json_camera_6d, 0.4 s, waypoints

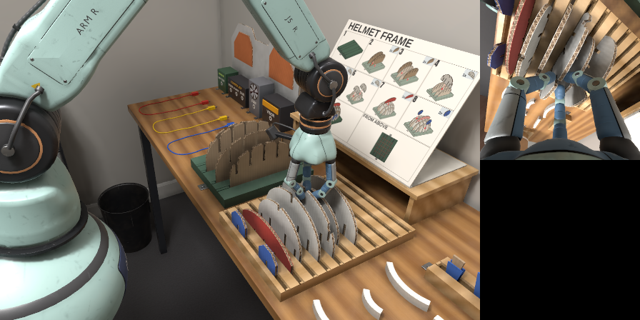R 144 65 821, 1 85 53, 88 -26 40, 16, tips 0 -17 146, 13 8 147, -14 8 147. Base. Camera 587, -1 -85 -53
{"arm": {"position": [0.144, 0.065, 0.821], "rotation": [-0.480, -0.460, 0.747, 0.877, -0.258, 0.404], "gripper": 0.016, "thumb": [0.000, -0.017, 0.146], "index": [0.013, 0.008, 0.147], "middle": [-0.014, 0.008, 0.147]}, "base": [0.000, 0.000, 0.000]}

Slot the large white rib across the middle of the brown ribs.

{"arm": {"position": [0.144, 0.062, 0.819], "rotation": [-0.493, -0.455, 0.742, 0.870, -0.265, 0.415], "gripper": 0.000, "thumb": [0.000, -0.013, 0.146], "index": [0.007, 0.004, 0.147], "middle": [-0.008, 0.004, 0.147]}, "base": [0.000, -0.001, 0.000]}
